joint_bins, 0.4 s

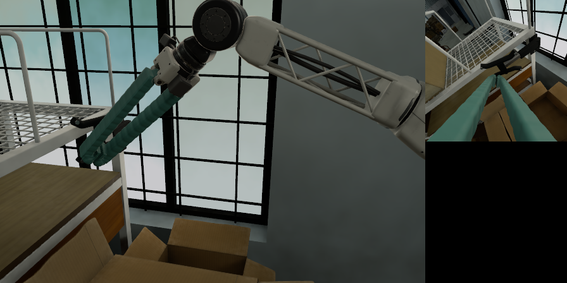R joints 2 26 42 0 65 -138, 1172 -33 1405, 73 -2 -69, -48 -73 -49, 0. Torso joints 218. Camera 737 610 1688, 22 -92 -33, -97 -24 0

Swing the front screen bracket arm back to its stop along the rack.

129 116 148 129 119 127 0 128
